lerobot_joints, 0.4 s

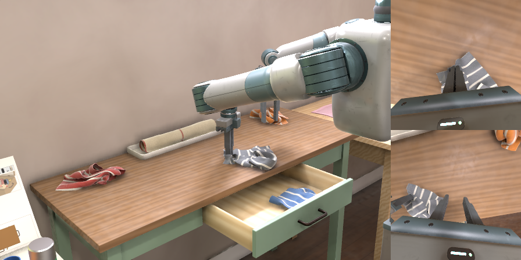R joints 87 37 -104 89 88 -74 74, 658 -231 977, 0 0 -100, -35 -94 -1, 46. L joints 71 6 -92 63 75 -78 78, 677 -9 875, 0 0 -100, 33 -94 0, 2. Torso joints 839. Base. Camera -589 1182 1622, 73 -59 -34, -64 -77 -4
{"right_j1.pos": 87.2, "right_j2.pos": 36.8, "right_j3.pos": -103.5, "right_j4.pos": 89.5, "right_j5.pos": 87.6, "right_j6.pos": -74.4, "right_j7.pos": 73.9, "right_grip.pos": 36, "left_j1.pos": 71.2, "left_j2.pos": 6.5, "left_j3.pos": -92.1, "left_j4.pos": 63.3, "left_j5.pos": 74.8, "left_j6.pos": -78.1, "left_j7.pos": 78.2, "left_grip.pos": 2, "t1.pos": 838.7, "forward.pos": 0.0, "left.pos": 0.0, "turn_left.pos": 0.0}

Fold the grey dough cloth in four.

{"right_j1.pos": 87.2, "right_j2.pos": 36.8, "right_j3.pos": -103.5, "right_j4.pos": 89.4, "right_j5.pos": 87.6, "right_j6.pos": -74.4, "right_j7.pos": 73.8, "right_grip.pos": 36, "left_j1.pos": 71.4, "left_j2.pos": 6.9, "left_j3.pos": -92.1, "left_j4.pos": 64.2, "left_j5.pos": 74.9, "left_j6.pos": -78.4, "left_j7.pos": 77.6, "left_grip.pos": 2, "t1.pos": 838.6, "forward.pos": -0.1, "left.pos": 0.0, "turn_left.pos": 0.0}
